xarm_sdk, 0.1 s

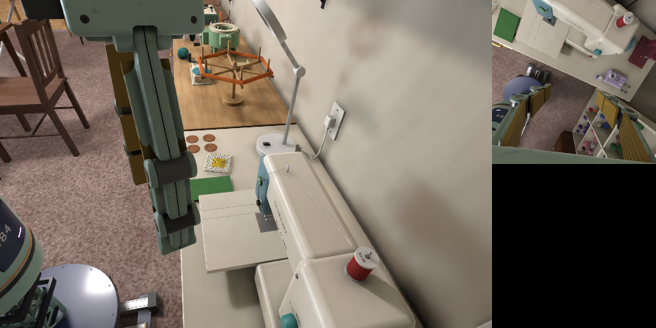R 533 -239 407, 0 -19 -98, 31 -93 18, 112. Camera 570 -442 632, 20 71 -67, 97 -21 7
arm.set_servo_cartesian([532.6, -238.6, 406.7, 169.5, 3.5, 17.4])
arm.set_gripper_position(542)

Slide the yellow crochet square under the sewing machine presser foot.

arm.set_servo_cartesian([544.2, -194.0, 375.7, 167.5, 2.6, 25.3])
